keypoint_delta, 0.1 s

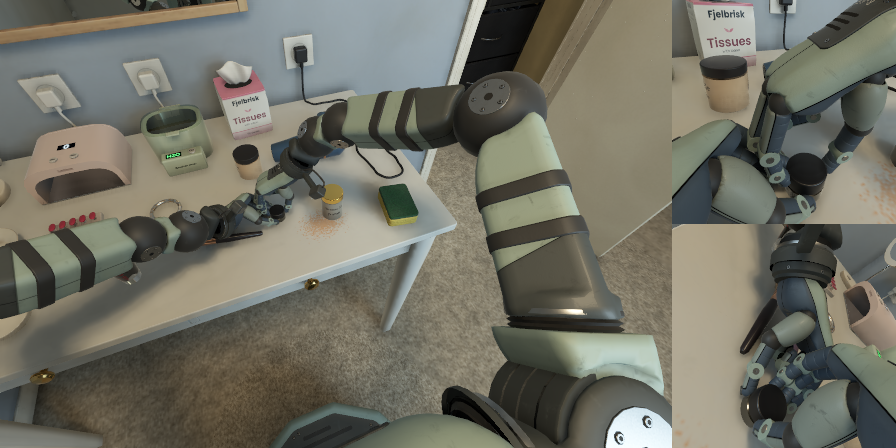R -128 515 434, 0 100 0, -100 0 -3, 24, tips 12 21 104, 20 59 105, 6 57 105, -9 34 49. L -139 530 429, 74 65 16, 27 -7 -96, 14, tips 13 -21 104, 14 -57 105, 5 -37 54, -9 -36 48. Camera 541, 0 79 61, 100 0 0

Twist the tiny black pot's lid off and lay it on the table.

R500502500484499500514499500t504525491i498485496m499489496r500501498 L500501500496501514504499488t504473490i503526489m500500499r500499499
